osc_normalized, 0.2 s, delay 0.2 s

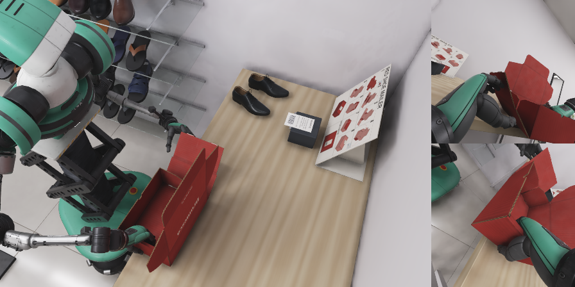R 478 -267 806, 30 -15 -94, 8 99 -14, 4, tips 14 39 123, 20 58 123, 4 58 124, -12 59 121, -27 59 109. L 406 140 857, 38 -92 -6, -76 -27 -60, 75, tips 15 -2 125, 21 -92 125, 4 -92 125, -13 -92 121, -27 -94 107. Base. Camera 864 -555 1952, -23 56 -80, 92 40 1

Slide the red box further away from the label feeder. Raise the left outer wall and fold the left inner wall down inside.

[0.000, 0.000, 0.000, 0.000, 0.000, 0.000, 1.00, 0.000, 0.000, 0.000, 0.000, 0.000, 0.000, 0.000, 0.000, 0.000, 0.000, 0.000, 0.000, 0.000, 0.000, 0.000, 0.062, -0.091, 0.079, 0.160, -0.275, -0.046, -0.57, 0.000, 0.000, 0.000, 0.000, 0.000, 0.000, 0.000, 0.000, 0.000, 0.000, 0.000, 0.000, 0.000, 0.000, 0.000, 0.000, 0.000, 0.000]
